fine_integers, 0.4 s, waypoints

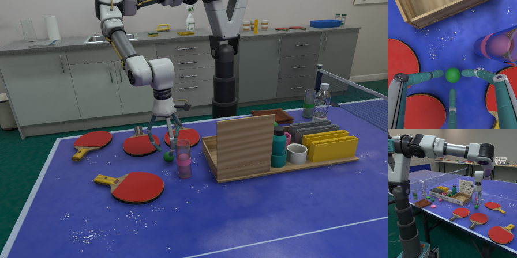R 377 -544 52, 0 0 -100, 34 -94 0, 47, tips 0 -30 199, 26 15 199, -25 15 199. Base. Camera 1212 -918 576, -78 45 -44, 52 85 -4
37746,-54401,5192,-30895,-5479,-30,4653,0,-2953,19911,2591,1513,19938,-2526,1515,19897,0,0,0

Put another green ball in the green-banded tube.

37855,-54455,2949,-30904,-5475,-34,4237,0,-2653,19911,2291,1363,19938,-2176,1265,19897,-9,12,1
